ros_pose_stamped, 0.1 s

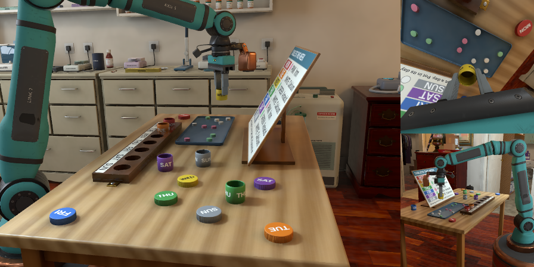R 690 216 891, 0 0 -100, -34 94 0, 37. Camera 489 -1068 1091, 9 96 -26, 99 -10 -3
pose: {position: {x: 0.6901, y: 0.2163, z: 0.8914}, orientation: {x: -0.173, y: 0.985, z: 0.002, w: 0.002}}
gripper: {position: 0.0372}

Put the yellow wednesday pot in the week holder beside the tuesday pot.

pose: {position: {x: 0.6271, y: 0.1741, z: 0.8931}, orientation: {x: -0.173, y: 0.985, z: 0.000, w: 0.000}}
gripper: {position: 0.0276}
